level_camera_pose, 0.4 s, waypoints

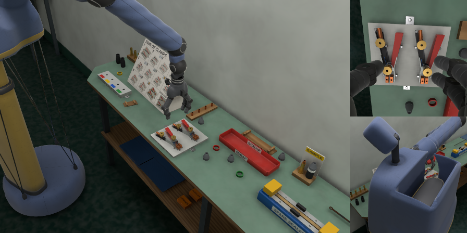R 32 1010 1292, 0 100 0, 80 0 60, 80, tips 0 -52 177, 15 50 178, -15 50 178. Base. Camera 1163, 2 63 78, 100 -2 0
R508752573500600500580500560080t500500500i500500500m500500500 B500500500

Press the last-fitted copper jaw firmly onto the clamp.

done
